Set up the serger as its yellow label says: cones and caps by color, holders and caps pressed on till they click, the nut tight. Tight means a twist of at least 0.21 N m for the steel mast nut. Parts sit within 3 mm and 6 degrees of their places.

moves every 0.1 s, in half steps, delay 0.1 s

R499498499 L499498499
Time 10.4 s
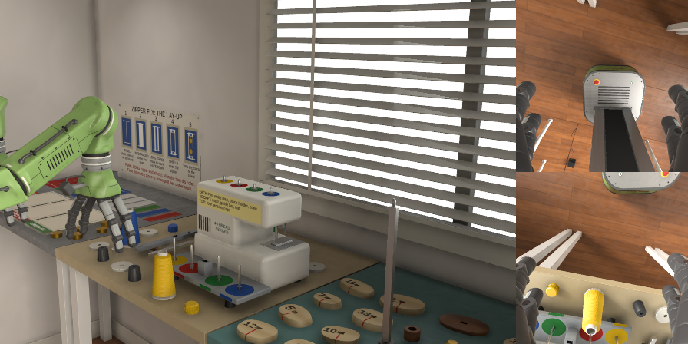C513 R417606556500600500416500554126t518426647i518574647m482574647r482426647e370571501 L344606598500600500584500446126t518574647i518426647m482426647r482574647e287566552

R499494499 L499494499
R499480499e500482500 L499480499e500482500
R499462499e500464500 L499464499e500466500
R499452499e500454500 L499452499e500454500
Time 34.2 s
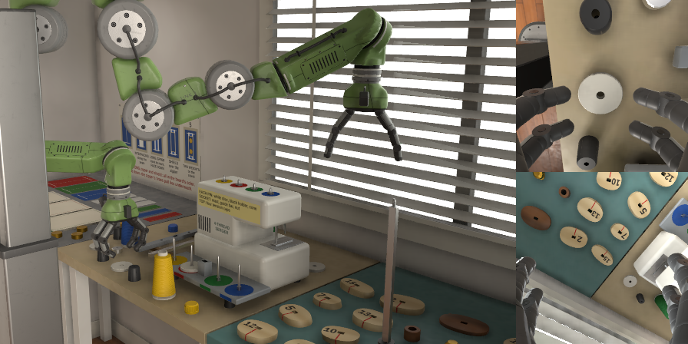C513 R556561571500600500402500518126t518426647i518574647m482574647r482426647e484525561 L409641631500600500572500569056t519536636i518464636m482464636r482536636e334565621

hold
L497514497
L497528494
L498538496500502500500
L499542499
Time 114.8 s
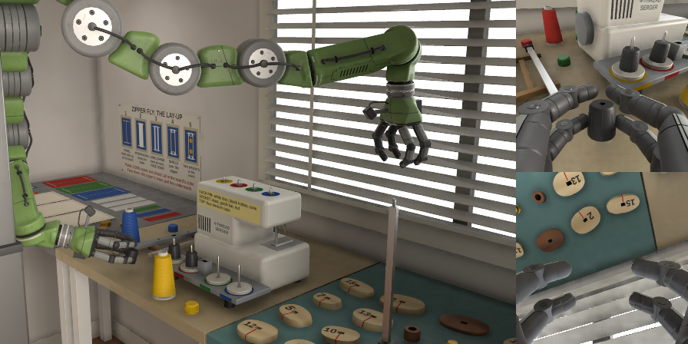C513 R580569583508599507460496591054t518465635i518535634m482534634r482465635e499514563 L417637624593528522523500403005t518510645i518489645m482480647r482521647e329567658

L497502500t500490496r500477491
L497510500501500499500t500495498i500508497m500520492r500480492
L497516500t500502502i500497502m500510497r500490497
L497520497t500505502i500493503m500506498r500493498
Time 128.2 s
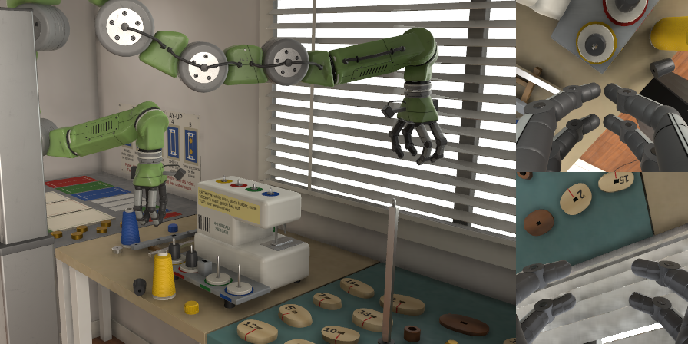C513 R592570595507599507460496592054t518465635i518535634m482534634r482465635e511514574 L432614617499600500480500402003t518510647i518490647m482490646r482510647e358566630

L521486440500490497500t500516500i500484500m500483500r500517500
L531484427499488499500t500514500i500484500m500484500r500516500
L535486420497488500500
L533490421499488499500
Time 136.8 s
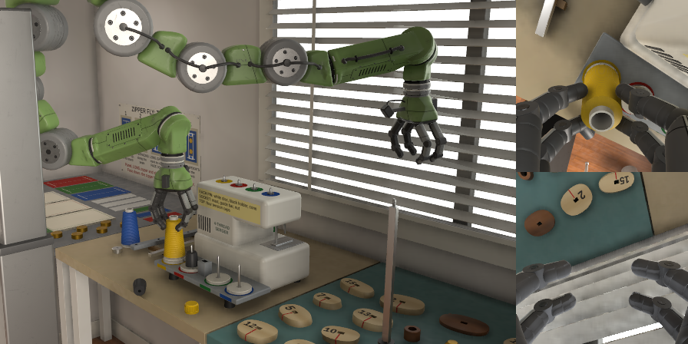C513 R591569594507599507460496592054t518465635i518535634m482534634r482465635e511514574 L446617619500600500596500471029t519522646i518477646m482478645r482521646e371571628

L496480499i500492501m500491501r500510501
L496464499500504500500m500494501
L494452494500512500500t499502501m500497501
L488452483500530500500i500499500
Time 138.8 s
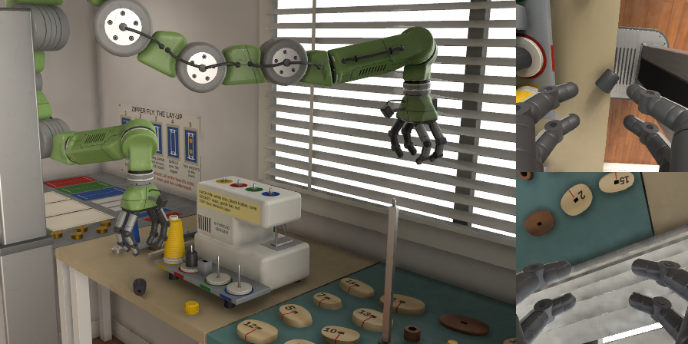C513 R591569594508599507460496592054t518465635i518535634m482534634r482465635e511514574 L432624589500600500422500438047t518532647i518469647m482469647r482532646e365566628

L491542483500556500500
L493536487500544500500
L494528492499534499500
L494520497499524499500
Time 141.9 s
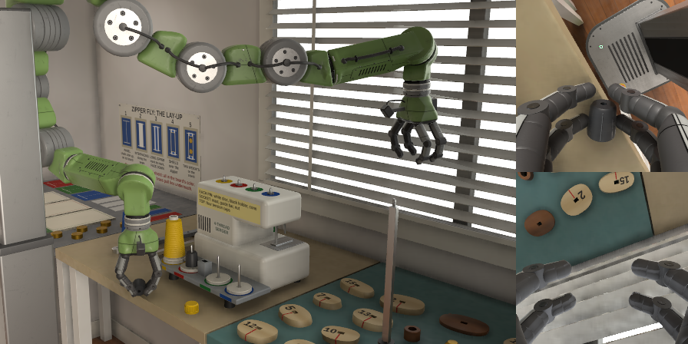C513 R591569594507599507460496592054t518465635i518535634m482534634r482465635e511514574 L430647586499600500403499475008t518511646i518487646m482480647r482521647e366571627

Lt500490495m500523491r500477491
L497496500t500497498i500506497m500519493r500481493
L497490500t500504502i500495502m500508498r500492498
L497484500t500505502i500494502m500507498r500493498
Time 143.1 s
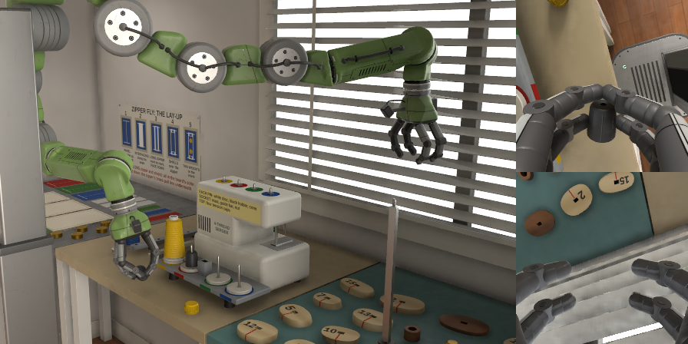C513 R591569594507599507460496592054t518465635i518535634m482534634r482465635e511514574 L432638589535593489418525449000t518507644i518494644m482480647r482521647e346569642

L506494517462464450500i500495501
L505496515461468454500t500497499i500505498m500514495r500485495
L503500514461472457500t500490496i500514494m500522491r500478491
L502502513462478461500t500490496i500514494m500523491r500477491
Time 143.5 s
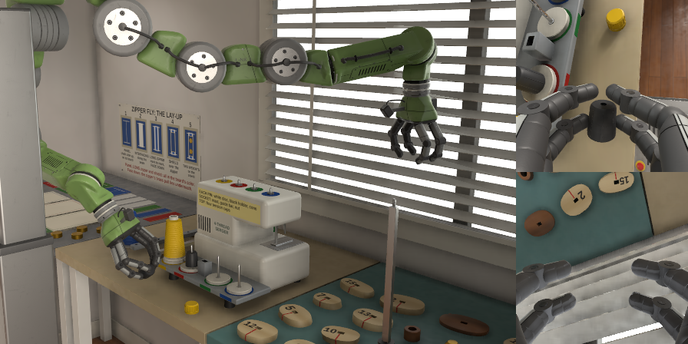C513 R591569594507599507460496592054t518465635i518535634m482534634r482465635e511514574 L435636593568571480445530422002t518509644i518491644m482480647r482521647e336568653

L502502510465484467500r500477491
L503504508467486471500t500500501i500500501m500513496r500486496
L503504508467486474500t500505502i500493503m500507498r500493498
L502506507467488474500
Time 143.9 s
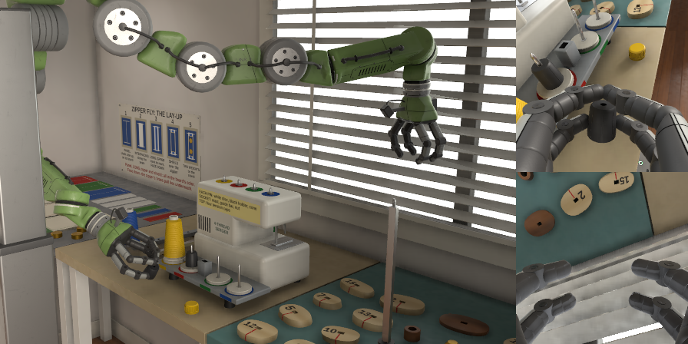C513 R591569594508599507460496592054t518465635i518535634m482534634r482465635e511514574 L437636595584547474461520410000t518507644i518494643m482481647r482521647e334570657

L502506507467488474500i500495501r500492498
L502506504470492477500t500496498i500506497m500515495r500484495
L501504501475496479500t500490495i500514493m500522491r500477491
L500504500483498486500t500490496i500514494m500523491r500477491
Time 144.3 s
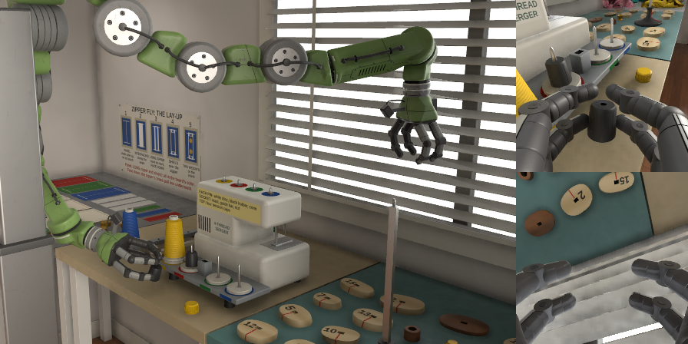C513 R591569594508599507460496592054t518465635i518535634m482534634r482465635e511514574 L438637596593525472470504405001t518509644i518492644m482480647r482521647e338573656

L499502499490498493500r500477491
L497500500496498496500t500501501i500499501m500512496r500488496
Lt500505502i500493503m500507498r500493498
hold
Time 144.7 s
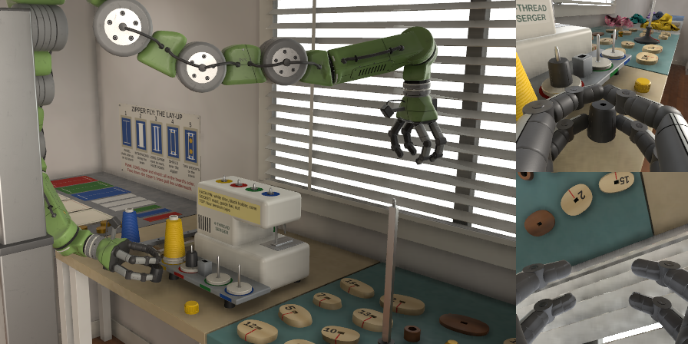C513 R591569594508599507460496592054t518465635i518535634m482534634r482465635e511514574 L438638596594518472471500404000t518507644i518494643m482480647r482521647e339574655

Lt500501500i500499501m500511497r500488497
Lt500494497i500509496m500519493r500481493
L499504499t500490495i500515493m500523491r500477491
L497516497i500512494r500477491
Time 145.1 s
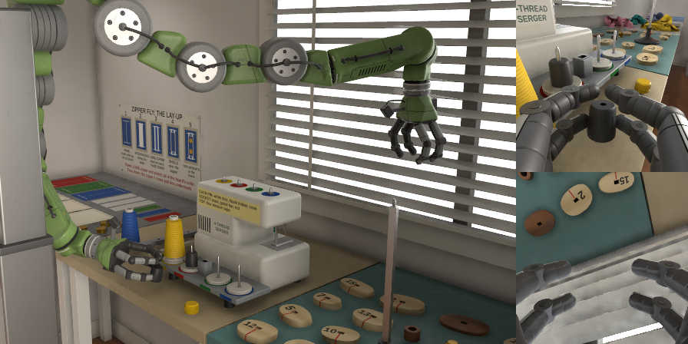C513 R591569594508599507460496592054t518465635i518535634m482534634r482465635e511514574 L438638596594518472471500404000t518507644i518494643m482480647r482521647e340574655

L497524497t500496498i500506497m500521492r500479492
L497522500t500503501i500496501m500510497r500490497
L497514500t500505502i500493502m500507498r500493498
hold
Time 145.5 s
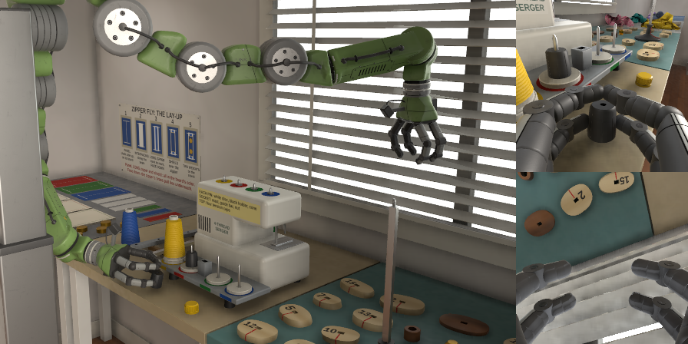C513 R591569594507599507460496592054t518465635i518535634m482534634r482465635e511514574 L438642596594518472471499404000t518508644i518493643m482480647r482521647e342576653

Lt500499500i500501500m500513496r500487496
L497500500t500492497i500511496m500520493r500479493
Lt500490496i500514494m500523491r500477491
Lr500477491
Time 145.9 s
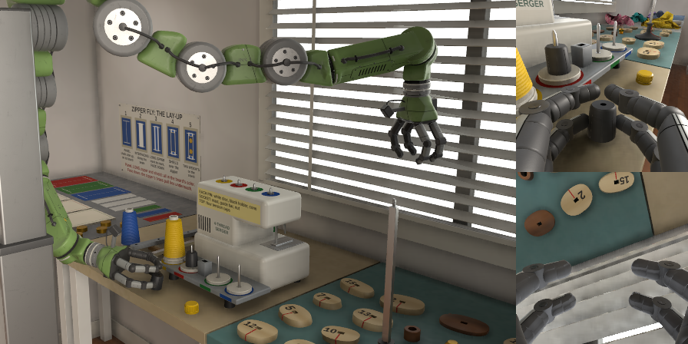C513 R591569594508599507460496592054t518465635i518535634m482534634r482465635e511514574 L438643596594518472471500404000t518507644i518494643m482480647r482521647e342576652

Lt501500500i500501500m500515495r500485495
Lt500505502i500493503m500507498r500493498
Lt500508502i500490503m500504498r500495498
Lt500516502i500483503m500496499r500503499
L497498500t500521502i500479502m500490500r500510500
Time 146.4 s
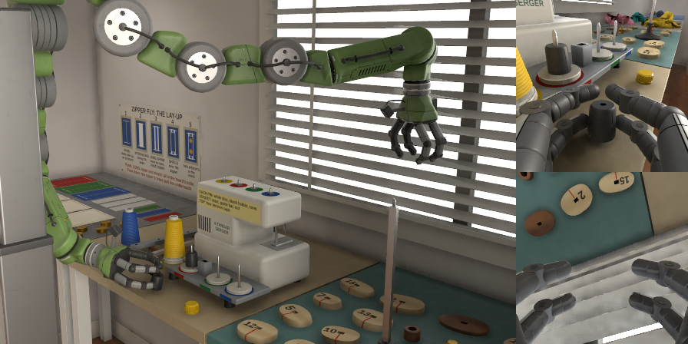C513 R591569594507599507460496592054t518465635i518535634m482534634r482465635e511514574 L438643596594518472471500404013t518515646i518485646m482479647r482522647e342576652

Lt500518501i500482501m500488500r500511500
Lr500510500
L499498499r500505500
Lm500498500
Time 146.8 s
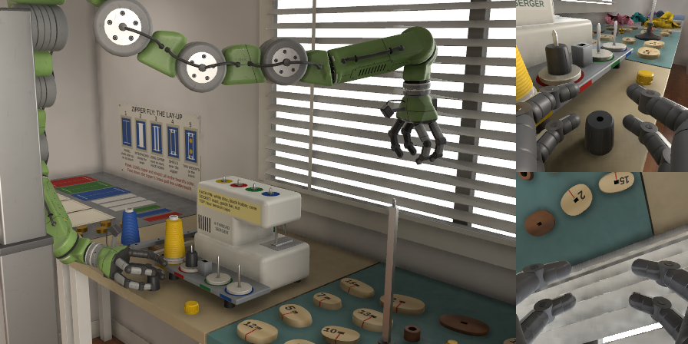C513 R591569594508599507460496592054t518465635i518535634m482534634r482465635e511514574 L438642596594518472471500404048t518532647i518468647m482468647r482532647e342576652

hold
L496496499
L496494499
L497490500
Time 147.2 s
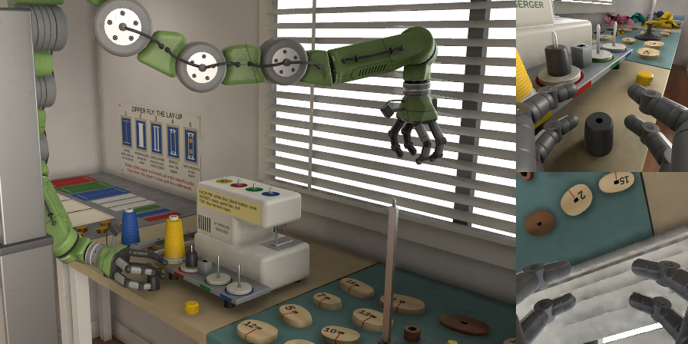C513 R591569594507599507460496592054t518465635i518535634m482534634r482465635e511514574 L438642596594518472471499404049t518533647i518468647m482467647r482533647e342575653

L499482501
L500480500499498510500
L497482497496496524500
L496486496495494531500
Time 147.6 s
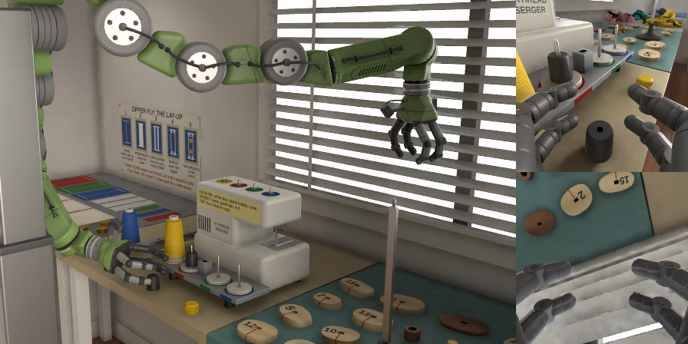C513 R591569594507599507460496592054t518465635i518535634m482534634r482465635e511514574 L438638596593526473473496404049t518533647i518468647m482467647r482533647e338573655

L496490496492494534500
L497492497492492537500
L499492499492490537500
L499492499494490538500
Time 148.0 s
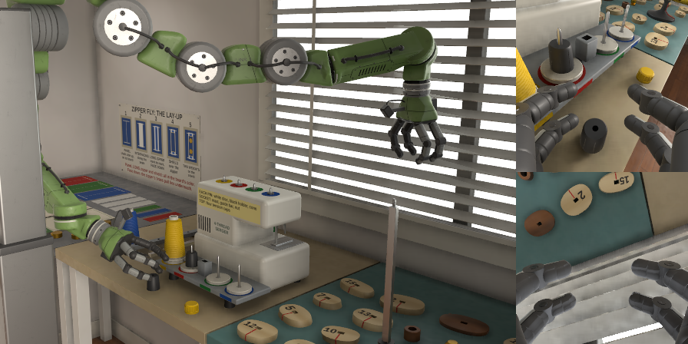C513 R591569594507599507460496592054t518465635i518535634m482534634r482465635e511514574 L438637596584548477482485403049t518533647i518468647m482467647r482533647e334571656

L499494499495490540500
L498496496494488541500
L500494497496482551500
L501492499496476565500
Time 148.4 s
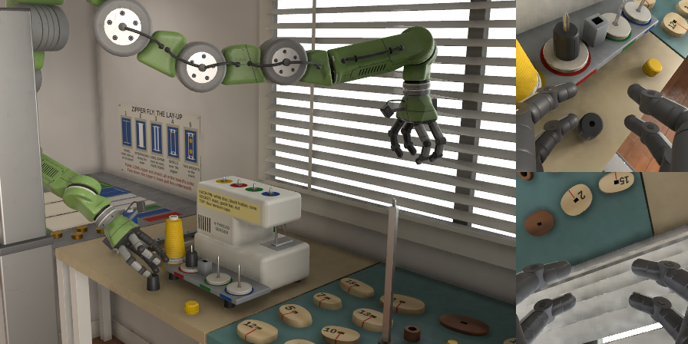C513 R591569594508599507460496592054t518465635i518535634m482534634r482465635e511514574 L438636596567572482499477403049t518533647i518468647m482467647r482533647e335570649

L501490496497472569500
L504488496500468569500
L504490498504468562500
L503492500507472554500
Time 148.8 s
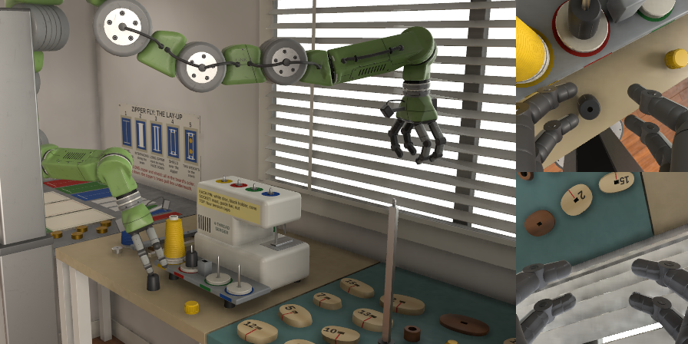C513 R591569594508599507460496592054t518465635i518535634m482534634r482465635e511514574 L438635595528596492530483406049t518533647i518467647m482467647r482533647e352573635

L501496501508476544500
L501498501509480534500
L499500501506486522500
L499500501503492514500
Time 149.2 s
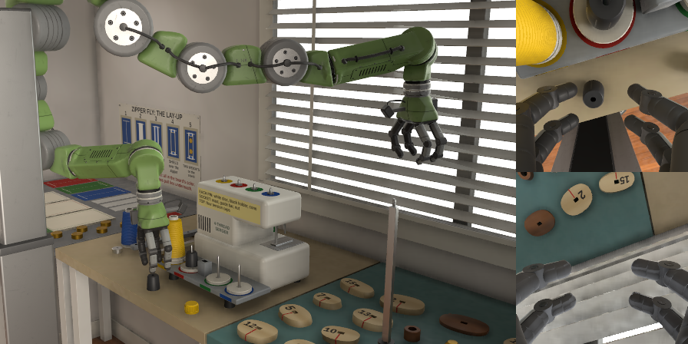C513 R591569594508599507460496592054t518465635i518535634m482534634r482465635e511514574 L438635596503600499546497411049t518533647i518467647m482467647r482533647e366573628

L497500500503496508500
hold
hold
hold
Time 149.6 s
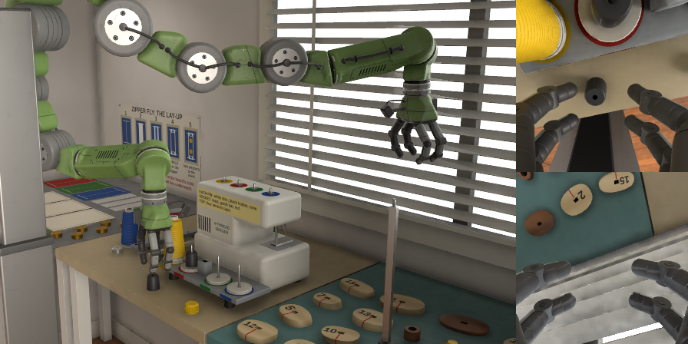C513 R591569594507599507460496592054t518465635i518535634m482534634r482465635e511514574 L438635596499600500547500412049t518533647i518467647m482467647r482533647e368572627

hold
L499500501
hold
L499500501
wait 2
L492506503500498497500t500498500i500502500m500503500r500498500
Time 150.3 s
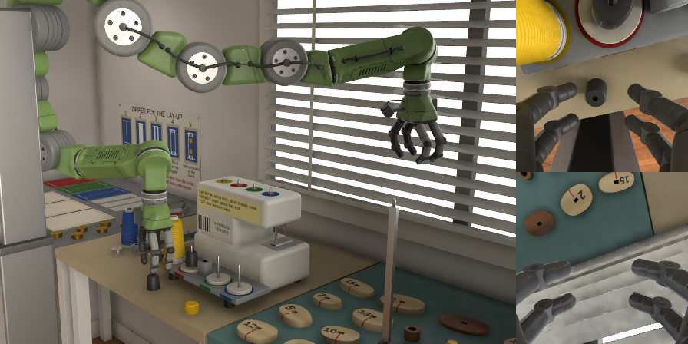C513 R591569594507599507460496592054t518465635i518535634m482534634r482465635e511514574 L439635596499600500547500412049t518533647i518467647m482467647r482533647e368573627

L486512506t500492500i500508500m500508500r500492500
L485524507t500497500i500502500m500502500r500498500
L487532505t500495499i500507499m500507499r500492499
L493534502t500498500i500502500m500503500r500498500
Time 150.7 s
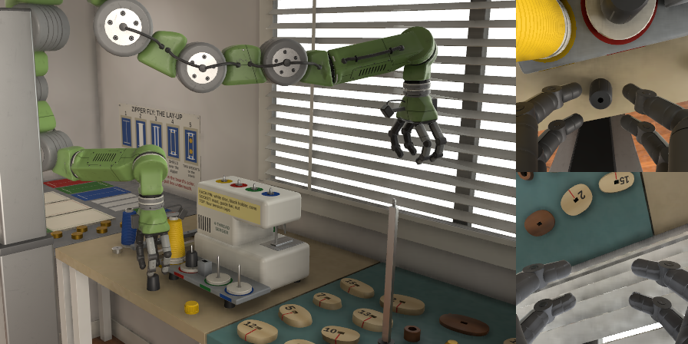C513 R591569594508599507460496592054t518465635i518535634m482534634r482465635e511514574 L436640597500600500548500412040t518528647i518472647m482472647r482528647e365574628

L497530500t500495500i500505500m500505500r500495500
L499520501i500504500m500504500r500496500
L499512501t500498499i500503499m500503499
L497504500t500494499i500509498m500509498r500491498
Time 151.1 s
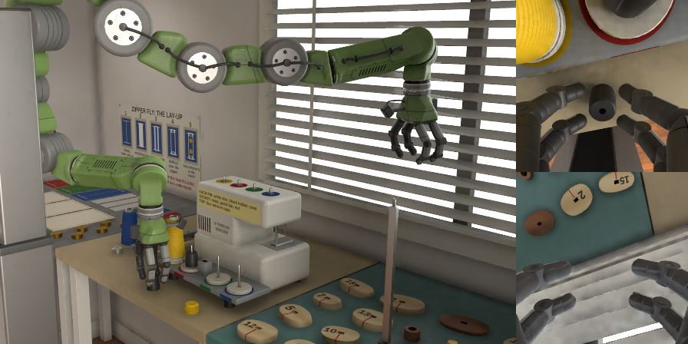C513 R591569594507599507460496592054t518465635i518535634m482534634r482465635e511514574 L436645597500600500548500412030t518523646i518477646m482477646r482523647e365575628

Lt500499500i500501500m500501500r500499500
Lt500496499i500505499m500506499r500494498
Lt500501501i500498501m500497501r500503501
Lt500499501i500500501m500501501r500499501
L497502500t500497501i500502501m500503501r500498501
